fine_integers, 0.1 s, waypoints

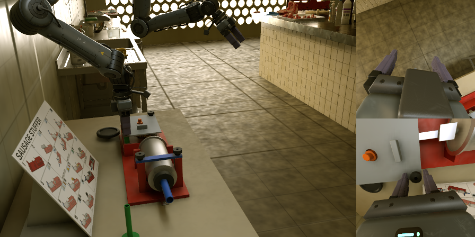R 150 -296 119, 0 0 -100, 56 -83 1, 39. L 466 275 347, 64 6 -77, -3 -99 -10, 94. Base. Camera 748 -1402 643, -31 88 -37, 95 32 -4
15029,-29606,11857,29999,9170,43,3924,46624,27500,34666,-28743,962,-10392,9400,0,0,0

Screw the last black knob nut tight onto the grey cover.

15063,-29672,11901,25570,18272,-11,1624,46621,27505,34696,-28757,871,-10242,9400,21,-31,1
